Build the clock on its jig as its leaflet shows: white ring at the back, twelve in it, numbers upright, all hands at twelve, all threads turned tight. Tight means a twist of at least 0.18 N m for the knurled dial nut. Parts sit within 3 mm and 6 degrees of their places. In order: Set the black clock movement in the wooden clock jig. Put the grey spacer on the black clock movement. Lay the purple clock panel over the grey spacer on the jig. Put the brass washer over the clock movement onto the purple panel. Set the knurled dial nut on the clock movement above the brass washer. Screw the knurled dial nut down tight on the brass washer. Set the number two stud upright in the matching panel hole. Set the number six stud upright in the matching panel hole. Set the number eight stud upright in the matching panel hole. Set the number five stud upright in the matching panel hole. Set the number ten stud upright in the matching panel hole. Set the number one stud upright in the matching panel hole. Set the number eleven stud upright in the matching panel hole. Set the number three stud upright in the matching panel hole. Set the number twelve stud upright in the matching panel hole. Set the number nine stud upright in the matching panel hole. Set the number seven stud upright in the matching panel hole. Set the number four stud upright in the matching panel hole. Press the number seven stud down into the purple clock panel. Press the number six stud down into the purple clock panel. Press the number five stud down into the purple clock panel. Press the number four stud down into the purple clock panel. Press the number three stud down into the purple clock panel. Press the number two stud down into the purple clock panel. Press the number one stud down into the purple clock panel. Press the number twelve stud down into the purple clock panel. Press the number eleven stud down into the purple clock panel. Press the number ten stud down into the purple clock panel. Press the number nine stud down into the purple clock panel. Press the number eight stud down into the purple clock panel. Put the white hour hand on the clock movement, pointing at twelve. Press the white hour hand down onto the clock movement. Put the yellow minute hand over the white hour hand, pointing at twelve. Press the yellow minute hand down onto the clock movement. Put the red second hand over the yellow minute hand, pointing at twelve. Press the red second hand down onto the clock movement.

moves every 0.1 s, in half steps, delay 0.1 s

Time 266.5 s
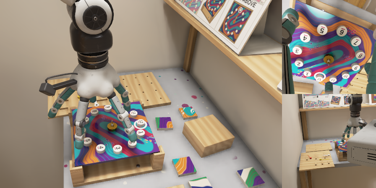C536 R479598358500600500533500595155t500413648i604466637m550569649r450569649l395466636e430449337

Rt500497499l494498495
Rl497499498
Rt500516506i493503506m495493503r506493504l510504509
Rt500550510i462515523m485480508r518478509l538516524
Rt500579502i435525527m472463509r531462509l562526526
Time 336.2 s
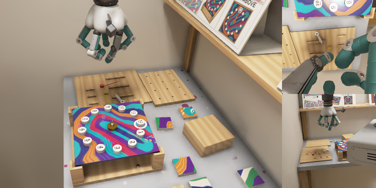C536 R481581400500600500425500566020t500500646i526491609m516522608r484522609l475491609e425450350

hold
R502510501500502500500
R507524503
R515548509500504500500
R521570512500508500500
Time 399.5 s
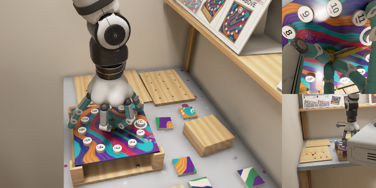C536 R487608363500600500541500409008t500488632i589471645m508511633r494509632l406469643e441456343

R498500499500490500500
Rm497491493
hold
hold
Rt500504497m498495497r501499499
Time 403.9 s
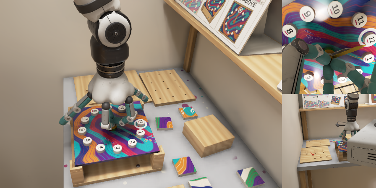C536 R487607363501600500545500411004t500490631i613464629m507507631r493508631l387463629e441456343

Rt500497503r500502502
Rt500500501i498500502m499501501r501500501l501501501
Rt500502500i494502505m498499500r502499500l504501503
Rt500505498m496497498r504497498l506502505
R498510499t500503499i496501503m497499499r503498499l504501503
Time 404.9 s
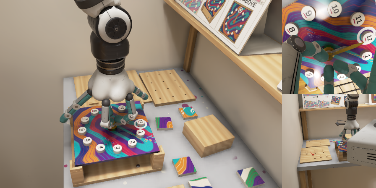C536 R487604363500600500545500411017t500483632i612463630m510513632r490513632l388464630e439455342

hold
hold
R497496512t500498500m501501500r499501500
R491494529500504500500
R484504561500510500500t500499500
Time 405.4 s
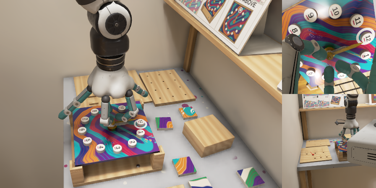C536 R487603365500600500545500411022t500481633i612463630m511515632r489515632l387464629e438454342

R479518587500514500500
R475528605502516501500
R471530613502516501500
R471532614502518501500
R471532614502518501500
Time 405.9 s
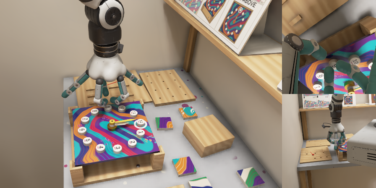C536 R481609391500600499532500405023t500480633i612463630m512516632r489516632l387464629e438459355

R471530613502518501500
R471530613503518499500
R474528607503518499500
R476526597502516501500
R482518571502510501500
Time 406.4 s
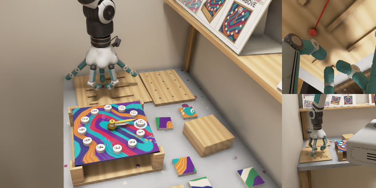C536 R473618421500600500516500401023t500480633i612463630m512516632r488516632l387464629e436471373

R488512543500506500500
R495504520
hold
R501498498503500499500
hold
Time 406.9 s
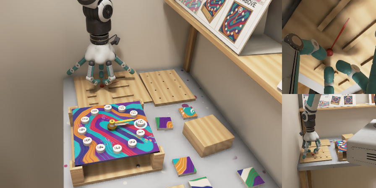C536 R471620430500600499512499401023t500480633i612463630m512516632r488516632l387464629e435476380

hold
R501508498t500498500m501501500r499501500
R502518496
R502524496t500499500r499501500
R502524496
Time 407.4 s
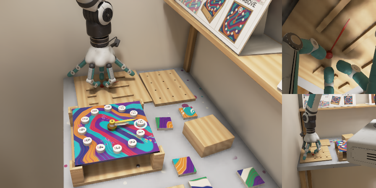C536 R471623430500600500512500401026t500479633i612463630m512517632r488517632l387464629e436478380

R501522498
R501516498
R499508497
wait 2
Rt500503500m498498500r502498500
R499502497t500505500m497497500r503497500
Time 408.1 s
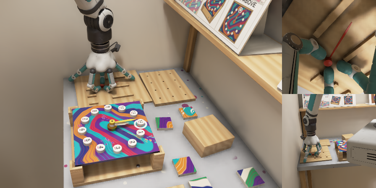C536 R472627430500600500512500401026t500479632i612463630m513517632r488517632l387464629e437481382

Rr503497501
Rt500504501m497497501r502497501
Rt500504501m498497501r502497501
Rt500504501m498497501r502496501
Rt500505500m497496500r503496500
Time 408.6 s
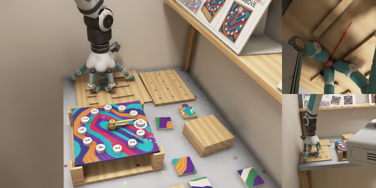C536 R471627430500600500512500401014t500486632i612463630m509512632r491513632l387464629e437481382

Rt500501500m500499500r500499500
Rt500503497i500501500m499498497r501498497l501500501
Rt500505495i497501503m497496495r503495495l504501504
Rt500507494i494502505m496494495r504494495l507502506
Ri493502506l507502506
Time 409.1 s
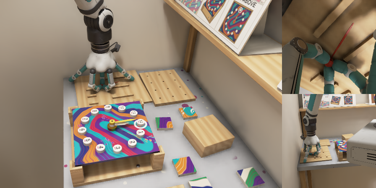C536 R472627430500600500512500401010t500488631i610464632m508511631r492511631l389464631e437481382

Rt500506496i493502506l506502505
Rl506502505
Ri492502506
Rl507502505
hold
R499498497
R499490497
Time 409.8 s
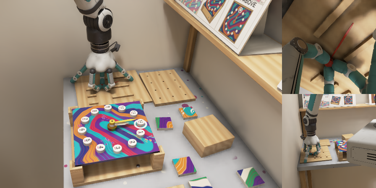C536 R471627430500600501512501401009t500488631i607465635m508510631r492511631l394466635e437481382

R500480496
R501472494i494502504m496495496l507502504
R505460480500504500500i495502503l507502504
R511450454500508500500i496502503l507502504
R516450424499512502500i496502503l507502504
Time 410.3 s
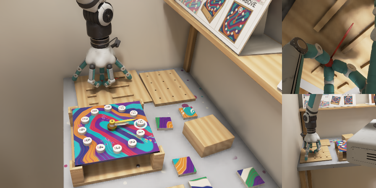C536 R472621428500600500511500401009t500488632i598468641m507511631r492511631l403469641e436476379

R522460402499514502500
R524470392500516500500i499500500l504501502
R525474390500516500500
R525474390498516499500
R525474390498516499500i498501501l501500500
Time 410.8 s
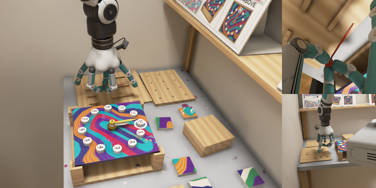C536 R478611403500600501498501400009t500488632i595469643m507510631r492511631l410471645e437464363

R525474390497516501500
R523474389497518501500i496501502
R522476397498516499500
R520480410500514500500
R515488430500510500500i498501501
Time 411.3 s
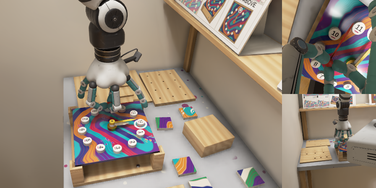C536 R484605374500600500482500402009t500488631i592470644m507510631r492511631l411471645e438456347

R509498453498506499500
R505504476498504499500
hold
hold
hold
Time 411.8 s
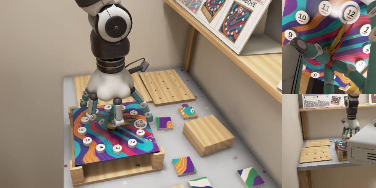C536 R487604363500600501476501403009t500488631i590471645m507510631r492511631l411471645e438454341

hold
R500502500500496500500
R500506500500494500500
R500508500
R501506498
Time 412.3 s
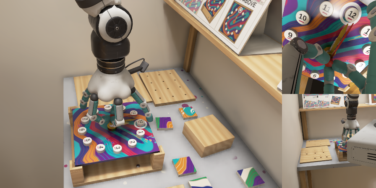C536 R487605364500600500479500402009t500488631i590471645m507510631r492511631l411471645e439455342

R501504498
R499502497
R499500497
R500500500
hold
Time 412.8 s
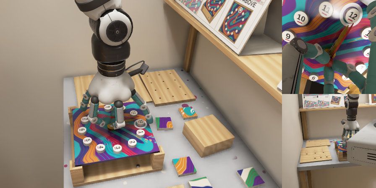C536 R487606363500600500479500402009t500488632i590471645m507510631r492511631l411471645e440456342

R499500502
R497498501
hold
R496500498
R497500496
R499500497
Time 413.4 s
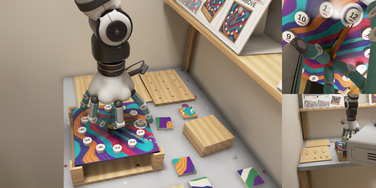C536 R487606364500600500479500402009t500488631i590471645m507511632r492511632l411471645e440456342

hold
hold
R500500500
hold
hold
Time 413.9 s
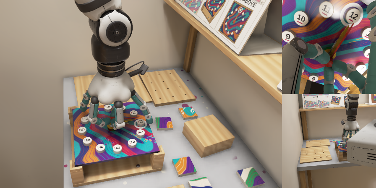C536 R487606364500600500479500402009t500488631i590471645m507511631r492511632l411471645e440456342

hold
Rt500503498m498498498r502497498
Rt500500499m500499500r500499500
Rt500499500m500501500r500501500
Rm501501500r500501500
Rt500499500r499501500
Rt500499500m501501500
Rt500496500m502503500r498503500
Rt500497500
Rt500497500i504499498m501501500r499502500l496499498
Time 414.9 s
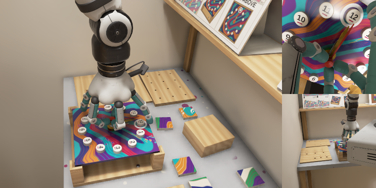C536 R487606364500600500479500402017t500484632i590471645m509514632r490514632l411471645e440456342

Ri513496492m501501500l488496493
Ri517494489l487496492
Rt500499501m501500501l487496492
R499494497i510497492l490497493
R499488497i506498494m500500501l491497493
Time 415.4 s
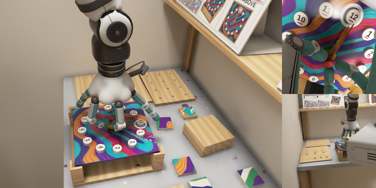C536 R487606364500600500479500402020t500482632i607465635m511515632r489515632l396466636e440456342

R498484499i505499496l493498494
R498482499i503499497
R498486499
R498492499
hold
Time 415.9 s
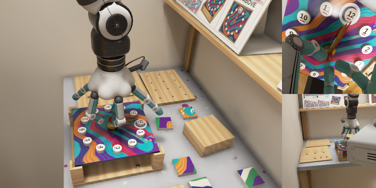C536 R487603364500600500479500402020t500482633i612464629m511515633r489515632l388464630e438454341

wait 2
Rt500504500m498497500r502498501
Rt500505500m497496500r502496501
Rt500505500m497496500r503496500
Rt500505500m497495500r503495500
Rt500505500m497495500r503495500
